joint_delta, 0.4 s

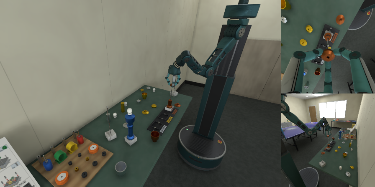R joints 34 29 99 -36 -104 -134, 426 -306 262, 0 0 -100, 11 99 0, 32, tips 0 -25 151, 21 12 151, -21 12 151. Torso joints 805. Base. Camera 1383 0 697, -75 -47 -47, -54 84 1

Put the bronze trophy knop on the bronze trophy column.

R499493491504513509485t500507498i490494496m510495496 B500500500
